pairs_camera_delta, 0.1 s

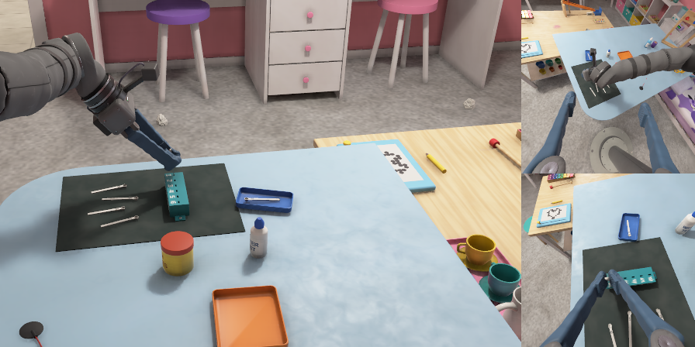R -163 -26 1172, 58 62 53, 21 52 -83, 3. L -432 -294 1022, 58 81 10, -38 38 -84, 124. Camera 656, 2 -85 -52

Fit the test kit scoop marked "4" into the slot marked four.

R: position x=+1 y=-21 z=-13 rotation rx=+0.0 ry=+0.0 rz=+0.1 grip=-3
